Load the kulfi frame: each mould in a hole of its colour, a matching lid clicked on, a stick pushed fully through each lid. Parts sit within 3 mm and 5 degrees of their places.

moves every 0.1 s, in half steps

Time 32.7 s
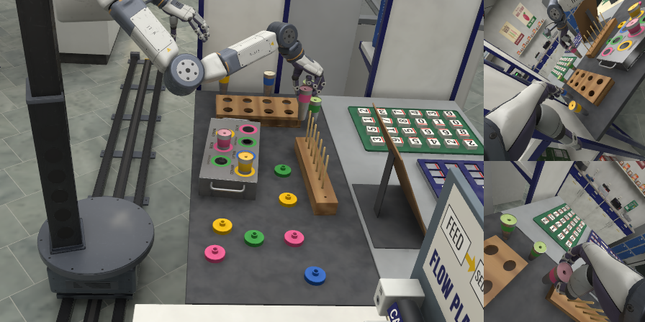C534 R562689631500600500598500522033t515523624i524571625m506571625r491540558l479540553e472658578 L468678691526596508408523531096t515512623i521394624m504394625r487393622l472396602e398671763

R389478459e435504409
R389480459l500501499
R391480458i498486497r500501499l500501499
R392484460
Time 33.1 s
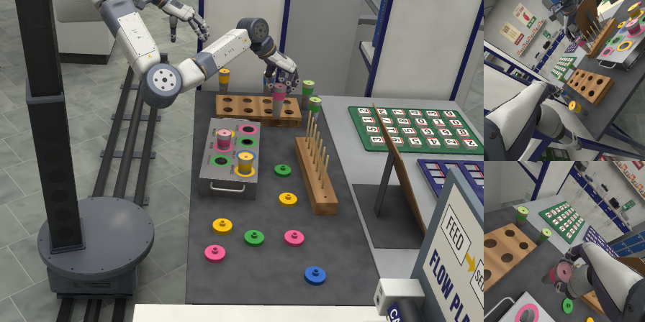C534 R540685623501600500598499522033t515523624i524572625m506572625r490541557l478541551e459658561 L468678691526596508408523531096t515512623i521394624m504394625r487393622l472396602e398671763

R396498461
R408514465t502522494i498487497r500502499
R441530478
R476534491t502521494i498488497m500490497
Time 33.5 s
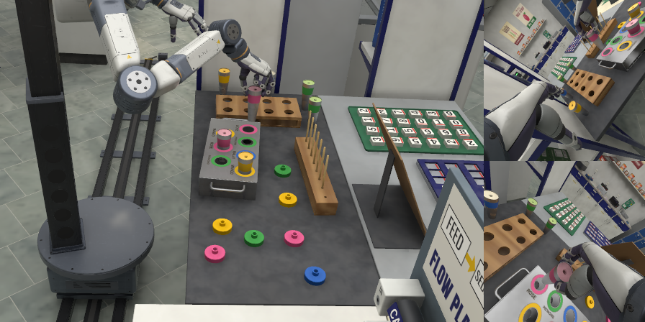C534 R523686616500600500598500522034t515523624i524572625m506572625r490543556l478541551e446655549 L467678691527596508408523531096t515512623i521394624m504394625r487393622l472396602e398671763

R496526499
R501512502t502520495
Rt503521494
Rt503522494i498487497
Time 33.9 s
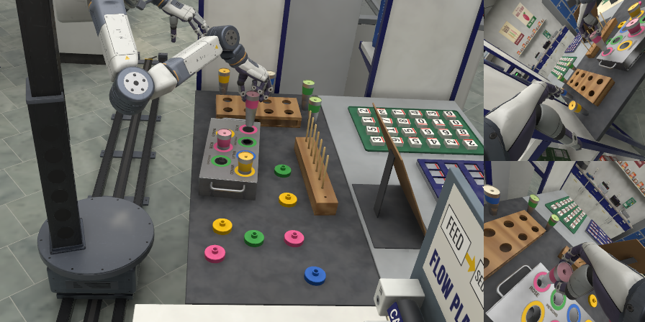C534 R522690616500600500597500522034t515523624i524572625m506572625r490543556l478541551e444656549 L468678691526596508408523531096t515512623i521394624m504394625r487393622l472396602e398671763

hold
Rt502524493m500489496
Ri498486497
hold
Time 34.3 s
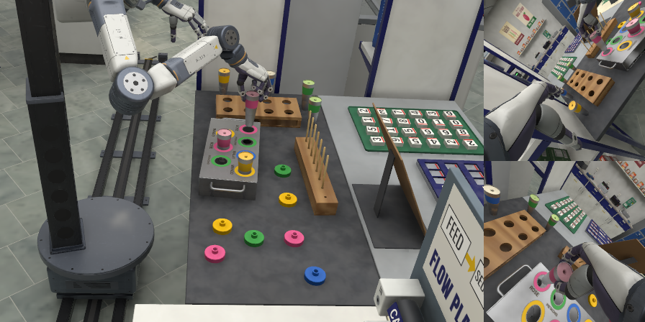C534 R522690616500600500597500522034t515523624i524572625m506571625r490543556l478541551e444656549 L468678691527596508408523531096t515512623i521394624m504394625r487393622l472396602e398671763

hold
R498512499501500498500
R496528499503500495500
R496554499
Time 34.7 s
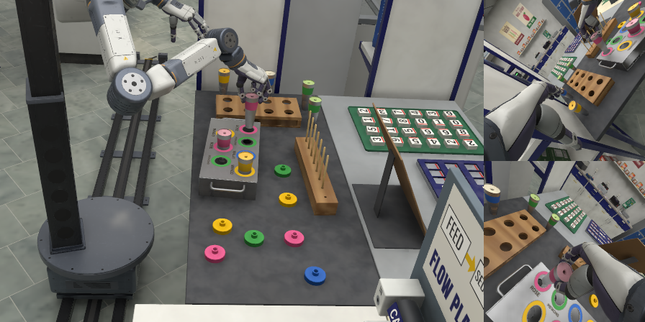C534 R522692616501600501597499522034t515523624i524572625m506571625r490543556l478541551e442656548 L468678691527596508408523531096t515512623i521394624m504394625r487393622l472396602e398671763

R498568499
R498568501499500498500t502523494i498487497m500490497
R500556500
R500542500
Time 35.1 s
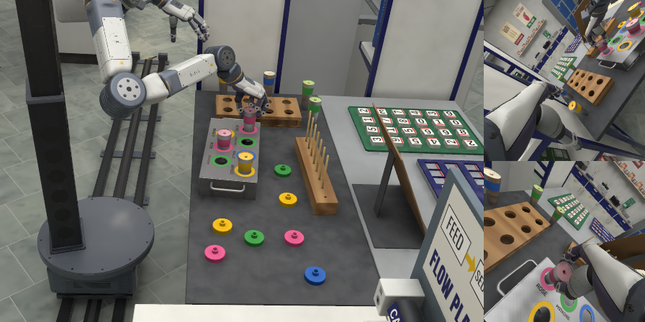C534 R522705616503600501597497522034t515523624i524572625m506571625r490543556l478541551e438660550 L468678691527596508408523531096t515512623i521394624m504394625r487393622l472396602e398671763

R500528500t501517496i499490498m500493498
R500514500t500506499i500497499m500497499
Rt500499500i500501500m500501500
R500502500t500497500i500504500m500503500
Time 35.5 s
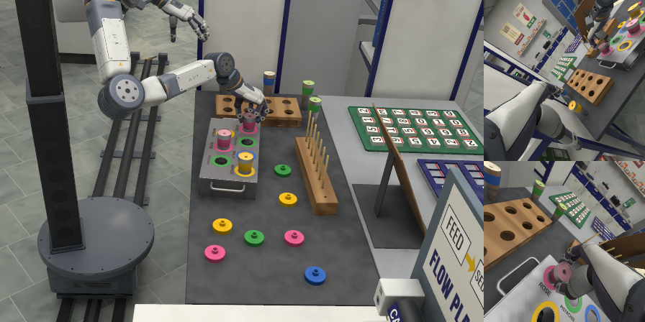C534 R522708616503600501597497522036t515522624i524572625m506572625r490543556l478541551e437662551 L467678691527596508408523531096t515512623i521394624m504394625r487393622l472396602e398671763

Rt500495500i499505500m500505500
Rt500490500i499510500m500511500r500498504l500500503
Ri500507500m500507500r500499504l500499503
Rt500495500i500504500r500498507l501498506
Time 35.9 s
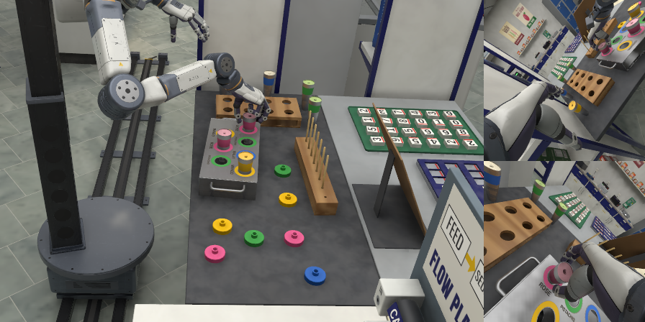C534 R522709616503600501597497522053t515513624i523581625m506581625r490542559l478541553e437662551 L468678691527596508408523531096t515512623i521394624m504394625r487393622l472396602e398671763

Rl500499504
Rr500500504l500500503
Rr500500502l500500502
Rr500500502
hold
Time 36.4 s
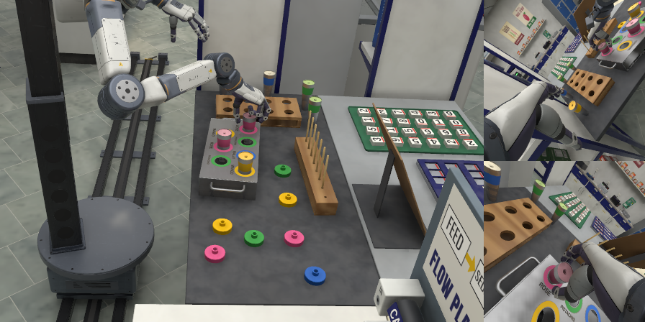C534 R522709616503600501597497522055t515512624i524582625m506582625r490541565l478540558e437662551 L468678691527596508408523531096t515512623i521394624m504394625r487393622l472396602e398671763

Rr500500502l500500501
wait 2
R500486500r500499500
R500470500l501499501
R502444501
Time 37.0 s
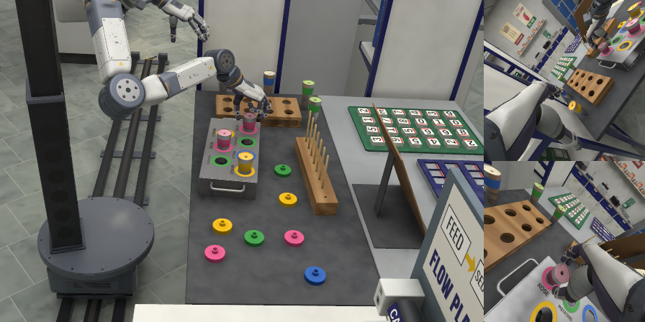C534 R522705616503600501597497522055t515512624i524582625m506582625r490540566l479539559e438661551 L468678691527596508408523531096t515512623i521394624m504394625r487393622l472396602e398671763

R510430505t500499500m500501500
R534438523
R560464540
R580488555501500502500
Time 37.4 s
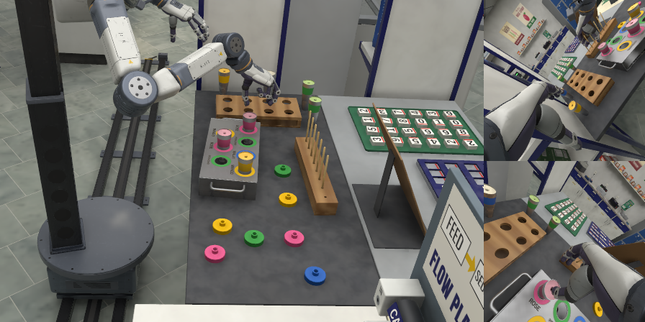C534 R530695621503600501597497522056t515511624i524582625m506582625r490540566l479539560e446661554 L467678691527596508408523531096t515512623i521394624m504394625r487393622l472396602e398671763

R589502559
R592508562
R590508560498500501500
R590508560
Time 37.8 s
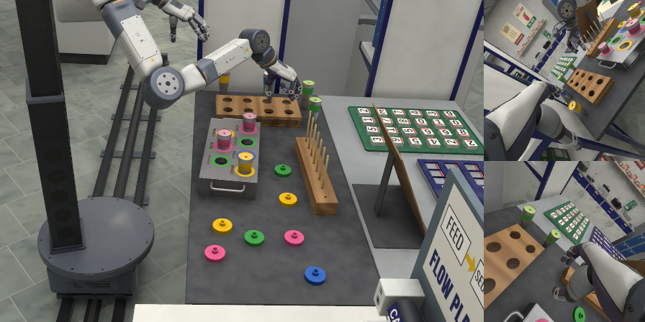C534 R548696633501600500597499522056t515511624i524582625m506582625r490540566l479539560e461664571 L467678691527596508408523531096t515512623i521394624m504394625r487393622l472396602e398671763

R591510560
R594510561500500500500
R592510562
R589508559
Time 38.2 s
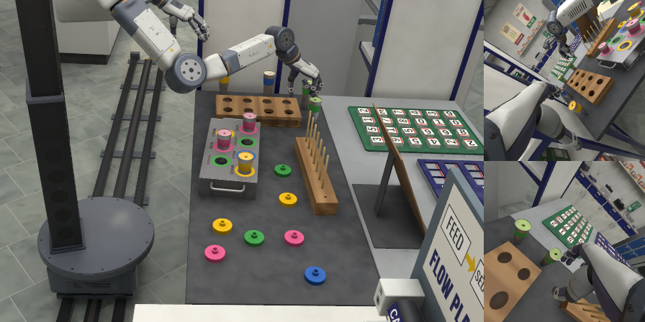C534 R566698645500600500597500523056t515511624i524582625m506582625r490540566l479539560e474661589 L468678691527596508408523531096t515512623i521394624m504394625r487393622l472396602e398671763

R581508555
R563506541
R542506527
R520504511500500500500
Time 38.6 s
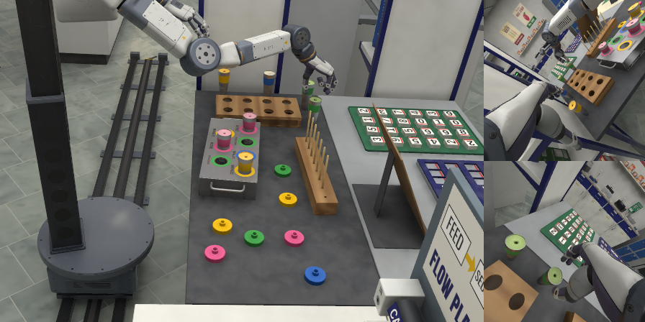C534 R578699653500600500597500523056t515511624i524582625m506582625r490540566l479539560e483655603 L468678691527596508408523531096t515512623i521394624m504394625r487393622l472396602e398671763

hold
hold
hold
hold
hold
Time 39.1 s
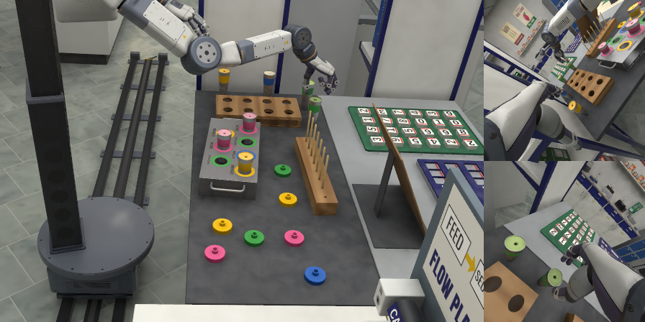C534 R578699653500600500597500523056t515511624i524582625m506582625r490540566l479539560e483654604 L468678691527596508408523531096t515512623i521394624m504394625r487393622l472396602e398671763

hold
R500512500
R501524498
R502540499
R502544499
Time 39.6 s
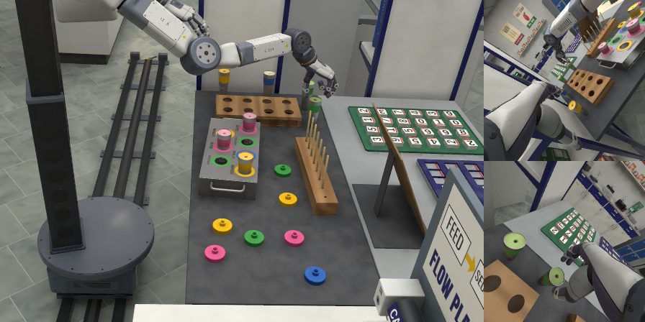C534 R578703652500600500597500523056t515511624i524582625m506582625r490540566l479539560e483655605 L467678691527596508408523531096t515512623i521394624m504394625r487393622l472396602e398671763

R500542500
R500534500
R500520500
hold
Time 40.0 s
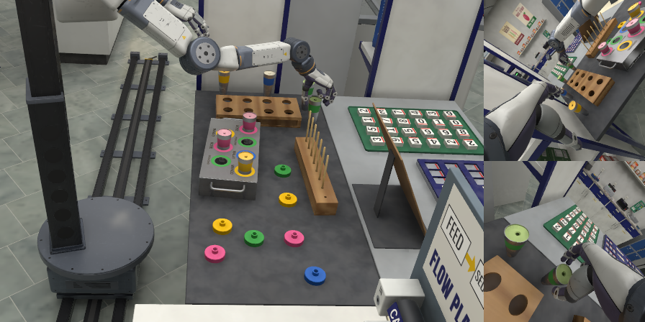C534 R578710652500600500597500523056t515511624i524582625m506582625r490540566l479539560e482656607 L468678691527596508408523531096t515512623i521394624m504394625r487393622l472396602e398671763

hold
Rt500506500i500494500m500494500
Rt500512500i500488500m500488500
Rt500512500i500488500m500488500
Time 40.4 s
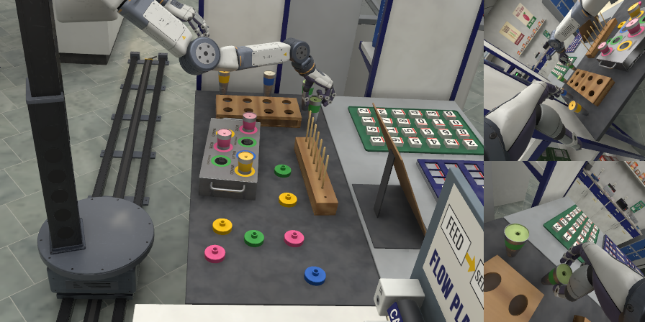C534 R578710652500600500597500523041t515518625i524574626m506575625r490540566l479539560e482656607 L468678691527596508408523531096t515512623i521394624m504394625r487393622l472396602e398671763

Rt500504500i500498500m500499500
Rt501512498i499496499m500496499r500501498l500501498
Rt502522494i499491497m500492497r500500497l500500497
R500496500t502527492i499486497m499487496l501500497
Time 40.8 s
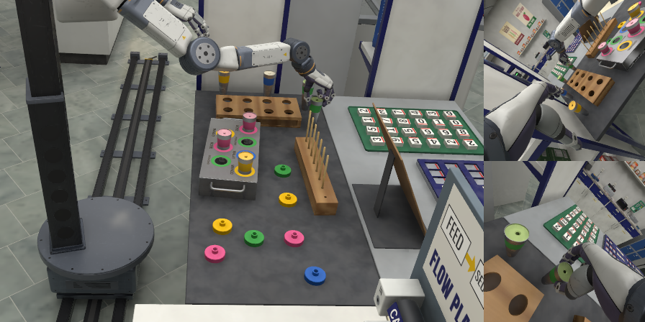C534 R578710652500600500597500523034t516523624i524572625m506573625r490540564l479539558e482656607 L468678691527596508408523531096t515512623i521394624m504394625r487393622l472396602e398671763

R500482500t502524493i499486497r500500497l501500497
R500462500t502526492i498484496m499485495r500500497
R500434500l500500498e509486481
R495414497r500500497l500500498e511484474
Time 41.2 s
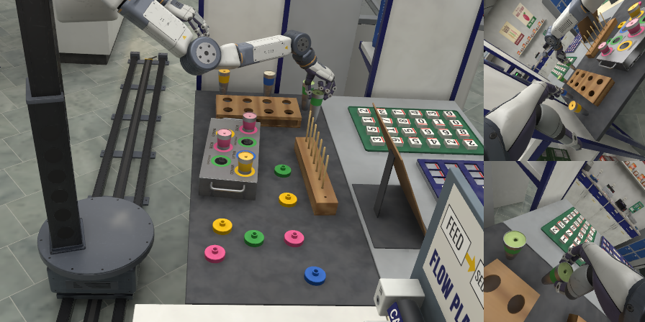C534 R578701652500600500597500523033t515523624i524571625m505572625r491540561l479539555e483655605 L468678691527596508408523531096t515512623i521394624m504394625r487393622l472396602e398671763

R485408484l500500498e504490459
R469418466500502500500
R446442441500504500500t502526492m500487496r499501498l500501498
R429468424500506500500
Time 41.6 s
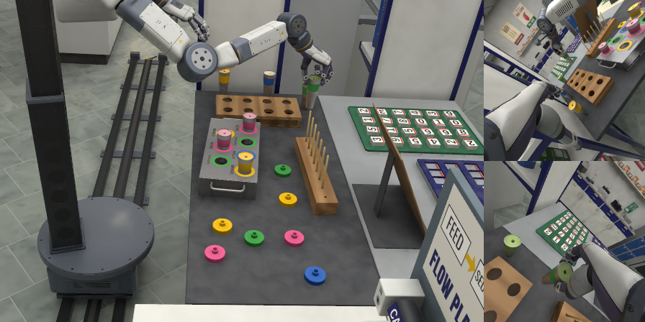C534 R571687644501600500598499521033t515523624i523571625m506572625r490540558l479540553e481655594 L468678691526596508408523531096t515512623i521394624m504394625r487393622l472396602e398671763

R421486411501506502500t501525493i499486497
R418492410501506502500t501524493m500488496r500501499l500501499
R418494408499506502500i499487497r500501499
R418496408498506501500t502523493i498488497l500501499
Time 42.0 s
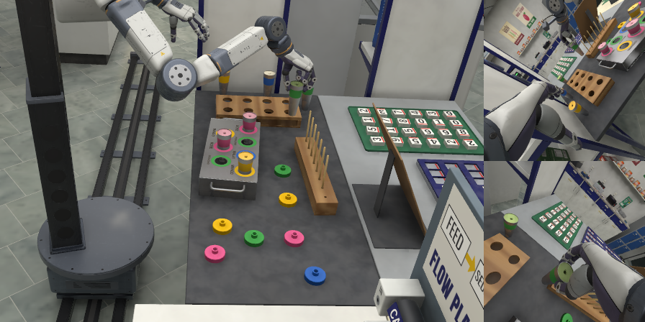C534 R554685627501600500599499517033t515523624i524571625m506572625r490541557l478541552e469659575 L468678691526596508408523531096t515512623i521394624m504394625r487393622l472396602e398671763

R418496410501506502500t502521494m500489497r500501499l500501499
R418496408501504502500t501520495i498489498m500490497
R418496408501504502500r500501499
R418494408501506502500r500501499
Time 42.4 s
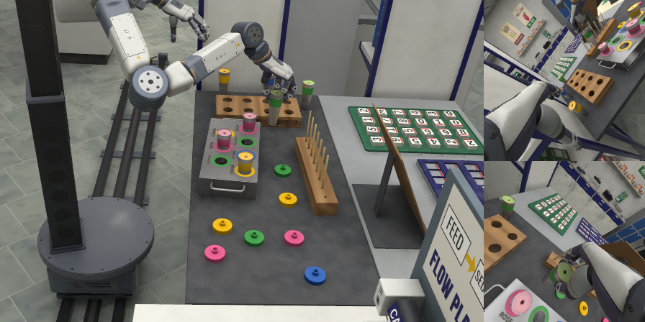C534 R538684609501600500599499513034t514522624i523571626m506572625r490542556l478542551e454657555 L468678691526596508408523531096t515512623i521394624m504394625r487393622l472396602e398671763

R418494410500506500500e413446405
R418494410500506500500e406438412
R416494411498506501500t502519495i499490497m500491497e398442427
R416494411499506502500e390460448
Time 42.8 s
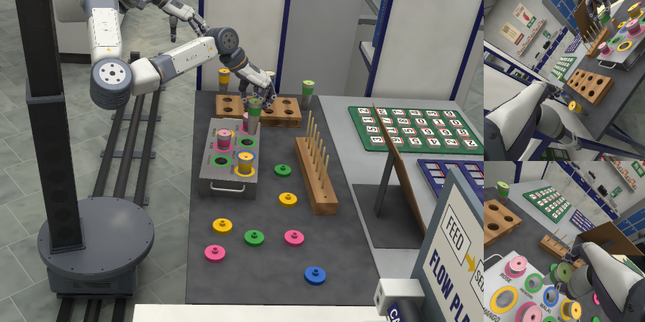C534 R521683591501600500600499509034t514522624i523571625m506572625r490543556l478542551e435646538 L468678691527596508408523531096t515512623i521394624m504394625r487393622l472396602e398671763

R419494412501504502500e380482470
R421498411501504502500t502521494i499489497m500490497
R426508416498506501500t503526492i499487497m500488496
R436524428498506501500t503527492i498486497m500487496
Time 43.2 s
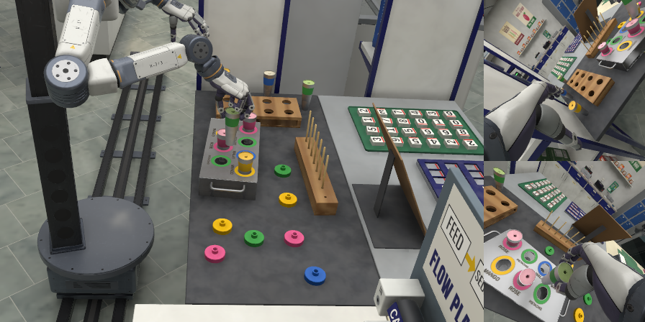C534 R506683574501600500600499506033t515523624i524571625m506572625r490543556l478542551e410645535 L467678691527596508408523531096t515512623i521394624m504394625r487393622l472396602e398671764

R459536454
R483540478
R498528494
Rt502524493i499487497m500489496
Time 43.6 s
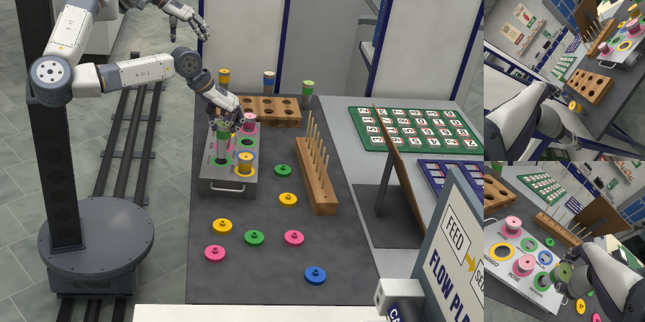C534 R502690570501600500600499505033t515522624i523571625m506572625r490543556l478542551e401647537 L468678691526596508408523531096t515512623i521394624m504394625r487393622l472396602e398671763

R501500502t502523494i499488497m500489497
Rt502522494i499489497m500490497
Rt502521494
Rt502520495
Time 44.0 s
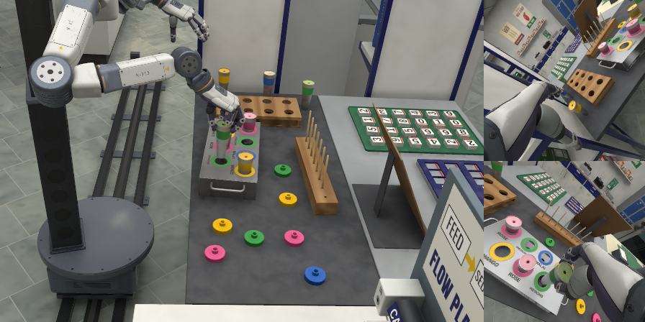C534 R502690570501600500600499505034t515522624i524571625m507572625r490543556l478542551e401647537 L467678691527596508408523531096t515512623i521394624m504394625r487393622l472396602e398671763

Ri498490498m499491497
Rt503521495m499490497
hold
Ri499489497
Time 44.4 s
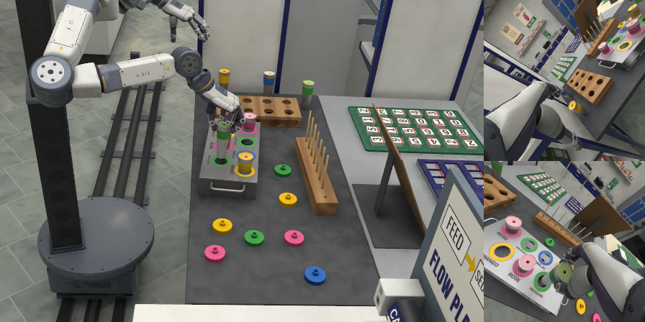C534 R502690570500600500600500505034t516522624i523571626m506572625r490543556l478542551e401647537 L468678691527596508408523531096t515512623i521394624m504394625r487393622l472396602e398671763

hold
R498506501499500498500
R496518501499500496500
R494540502498500494500t501522494
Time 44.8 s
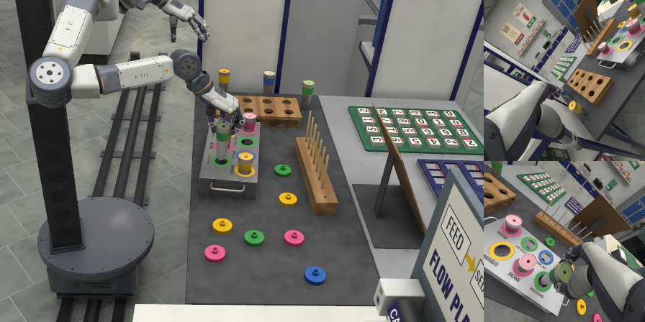C534 R502692570502600500600498505034t516522624i524571625m506571625r490543556l478542551e400648538 L468678691527596508408523531096t515512623i521394624m504394625r487393622l472396602e398671763

R496562501
R498570501t501523494
R500562500i499488497m500489496
R500546500e499512509
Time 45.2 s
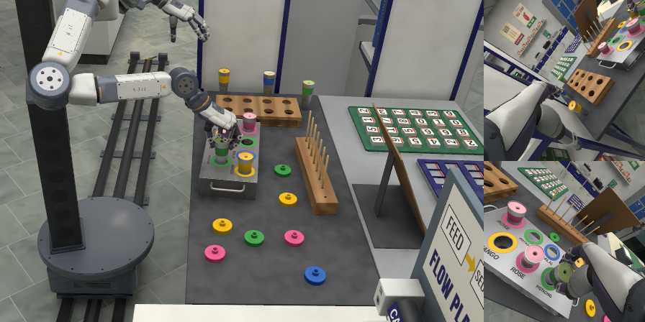C534 R502705570503600499600497505034t515522624i524571625m506571625r490543556l478542551e398652542 L468678691527596508408523531096t515512623i521394624m504394625r487393622l472396602e398671763

R500534500e500508506
R500520500t501512498i499494499m500495499e501504504
R500510500t500501500i499500500m499500500
Rt500498500i500503500m500502500
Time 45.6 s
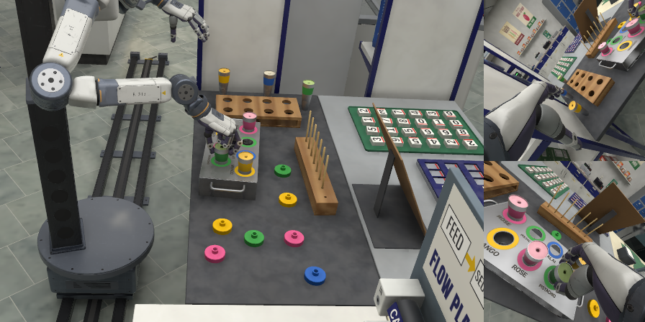C534 R502709570504600499600496505036t515521625i524571625m506572625r490543556l478542551e398653543 L467678691527596508408523531096t515512623i521394624m504394625r487393622l472396602e398671763

Rt500496500i500504500m500504500
Rt500490500i500510500m500510500r500499502l500499501
Rm500510500r500498506l501497503
Rt500494500i500506500m500505500r500499504l500499504
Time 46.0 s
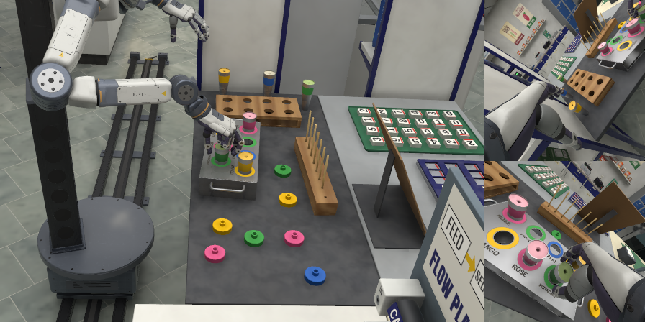C534 R502709570503600499600497505054t515512625i524581625m506582625r490541559l478540553e398653543 L468678691527596508408523531096t515512623i521394624m504394625r487393622l472396602e398671763

Rt500499500r500499503l500499503
Rr500499505l500499506
Rr500499505
hold
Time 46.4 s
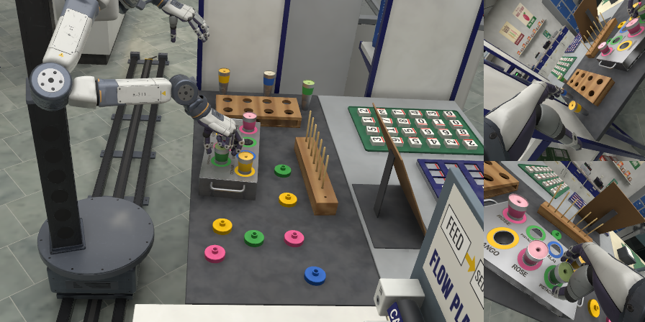C534 R502709570503600499600497505054t515512625i524581625m506581625r490540564l478539559e398653543 L468678691527596508408523531096t515512623i521394624m504394625r487393622l472396602e398671763

Rr500500502
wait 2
R500482500
R501462502
R500436508
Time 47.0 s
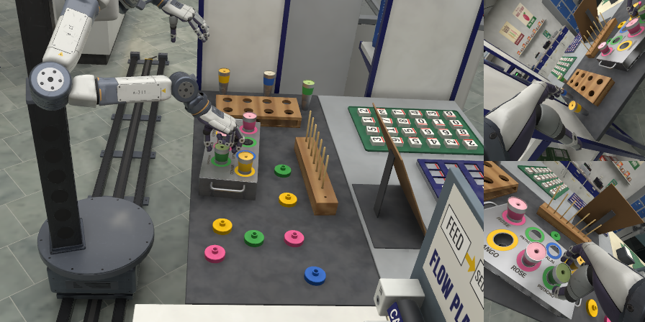C534 R502705570504600499600496505054t515512625i524581625m506581625r490540566l478539559e398652542 L468678691527596508408523531096t515512623i521394624m504394625r487393622l472396602e398671763

R498424521t500499500i500501500m500501500
R498440555498492501500
R500470588498484501500
R500494611501480502500
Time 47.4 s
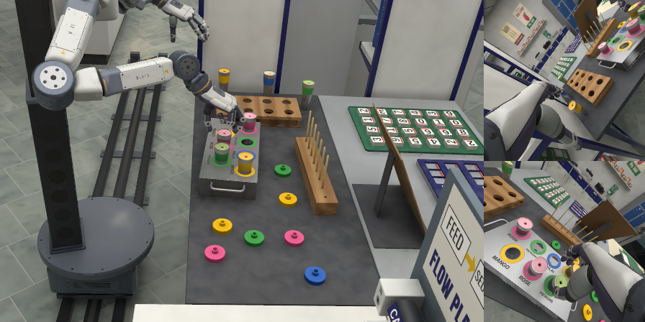C534 R501694580504600498599497510055t515512625i524582625m506582625r490540566l478539559e402651540 L467678691527596508408523531096t515512623i521394624m504394625r487393622l472396602e398671763

R501502619501480502500
R498506622501480502500
R498506622501480502500
R498506622501480502500
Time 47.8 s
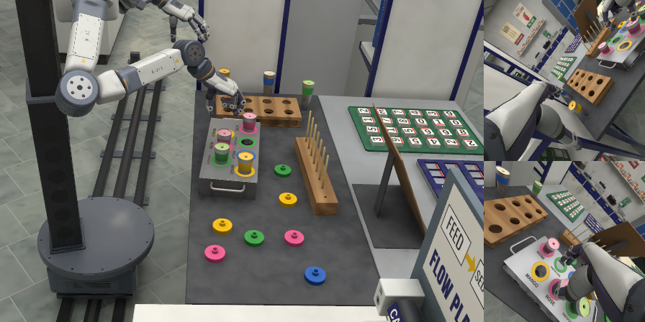C534 R501695604502600499597498523056t515512625i524582625m506582625r490540566l478539559e414658544 L468678691527596508408523531096t515512623i521394624m504394625r487393622l472396602e398671763

R500504623502480499500
R500504623502480499500
R498506622501480502500
R498506622501480502500
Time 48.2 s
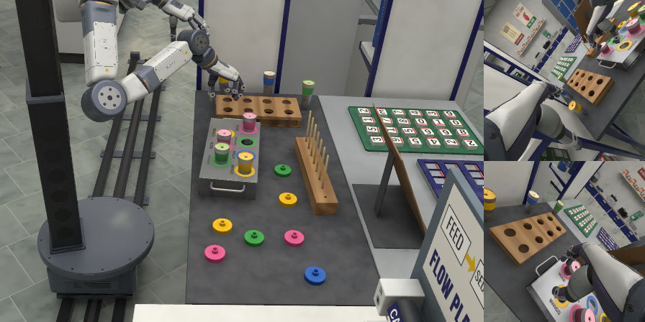C534 R501696628502600499593498536056t515512625i524582625m506582625r490540566l478539559e427669556 L468678691527596508408523531096t515512623i521394624m504394625r487393622l472396602e398671763

R498506622501482502500
R498506622501482502500
R498504622501480502500
R499504621502480499500
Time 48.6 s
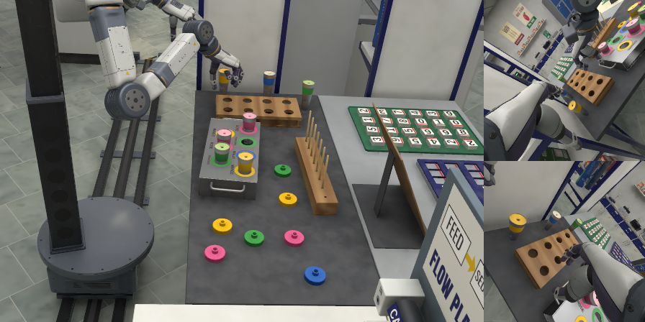C534 R501697653501600499587500548056t515512625i524582625m506582625r490540566l478539559e438677575 L468678691527596508408523531096t515512623i521394624m504394625r487393622l472396602e398671763

R499506620502480499500
R498506622502480501500
R498506622501480502500
R497506620501482502500
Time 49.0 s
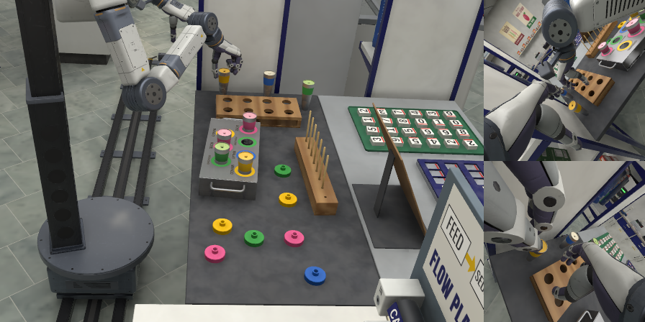C534 R501699677500600500580500560056t515512625i524582625m506582625r490540566l478539559e446680594 L467678691527596508408523531096t515512623i521394624m504394625r487393622l472396602e398671763

R498504611500482500500
R498502589502486499500e538488557
R499502559502490499500e542482527
R500502527e527488506
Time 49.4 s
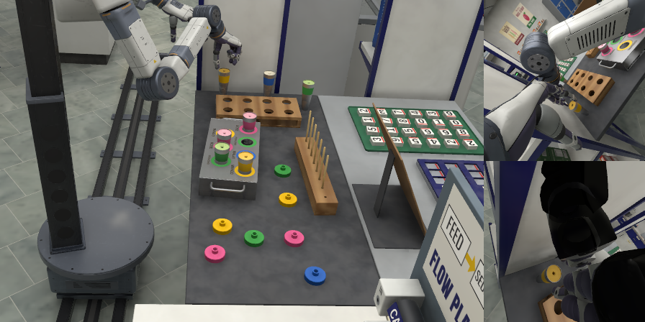C534 R500699695500600500574500568056t515512625i524582625m506582625r490540566l478539559e453679606 L467678691527596508408523531096t515512623i521394624m504394625r487393622l472396602e398671763

hold
hold
hold
hold
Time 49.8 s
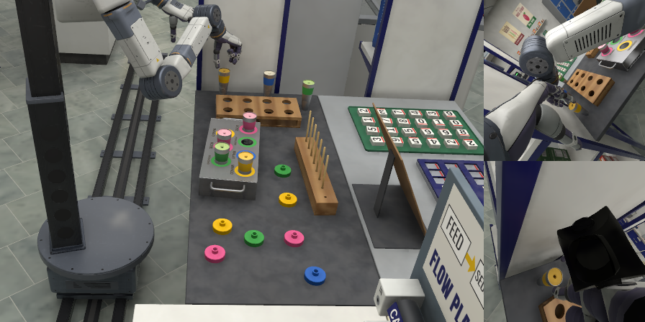C534 R500699696500600500573500568056t515512625i524582625m506582625r490540566l478539559e455678606 L467678691527596508408523531096t515512623i521394624m504394625r487393622l472396602e398671763

hold
hold
R502510499
R500518500
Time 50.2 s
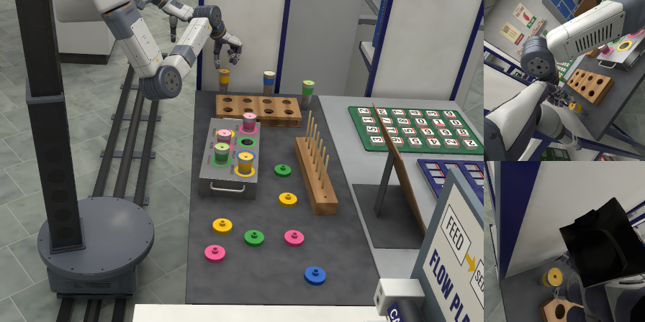C534 R500701696500600500573500568056t515512625i524582625m506582625r490540566l478539559e454678606 L468678691527596508408523531096t515512623i521394624m504394625r487393622l472396602e398671763

hold
R500506500
hold
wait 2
L494504494501500504500
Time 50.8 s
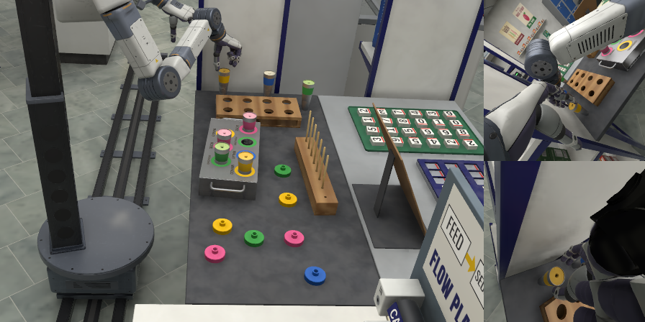C534 R500702696500600500573500568056t515512625i524582625m506582625r490540566l478539559e454678606 L468678691527596508408523531096t515512623i521394624m504394625r487393622l472396602e398671763

L486510488501500510500
L472520475500498519500
L459530469500498527500
L449542476502498533500
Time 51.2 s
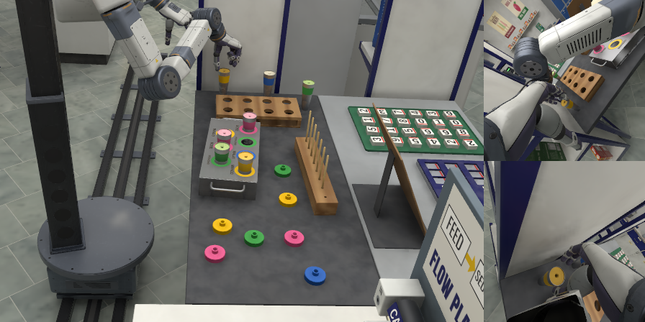C534 R500702696500600500573500568056t515512625i524582625m506582625r490540566l478539559e454678606 L462682687515599508406512530096t515512623i521394624m504394625r487393622l472396602e400674758

L443548492503498537500
L438558517501498537500
L436562536500496535500e452490534
L437564548500496534500
